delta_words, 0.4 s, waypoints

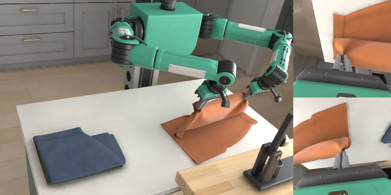R 299 679 1075, -19 92 34, -87 0 -49, 4. L 583 759 1329, -26 85 47, -88 0 -48, 10. Base. Camera 885, 6 53 85, 99 -12 0

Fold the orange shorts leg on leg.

R right 16 down 50 near 31 tipaway 4 tipleft 3 open 1 L right 9 down 28 near 15 tipaway 7 tipleft 4 close 4 B500500500
